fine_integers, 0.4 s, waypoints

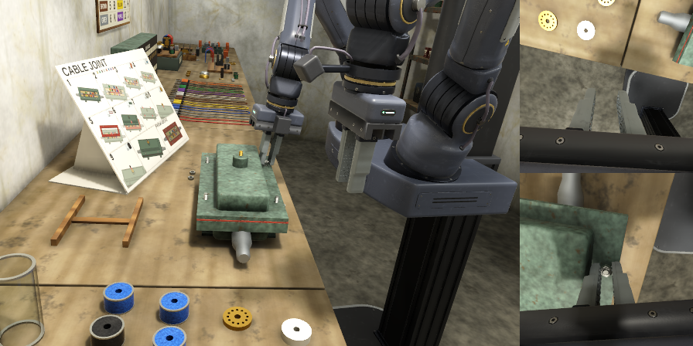R 391 27 88, 13 -2 -99, -99 -9 -13, 13. L 393 434 216, 1 0 -100, 0 -100 0, 26. Base. Camera 655 908 427, -25 -89 -38, -97 24 9
39051,2720,8770,-22568,20726,-1753,1269,39255,43407,21643,31404,9,88,2559,0,0,0

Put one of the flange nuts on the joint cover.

39096,2888,8699,-21269,21908,-1730,2768,39245,43413,21604,31413,9,94,2559,-3,-12,-1
